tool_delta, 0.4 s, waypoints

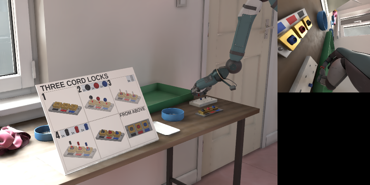R 289 514 1811, -27 77 57, -93 -6 -36, 0, tips 17 33 106, 19 54 107, 7 43 71. Base. Camera 563, 0 27 96, 100 0 0

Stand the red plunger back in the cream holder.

R495496534499489496499t500500500i500499500m500500500 B500500499
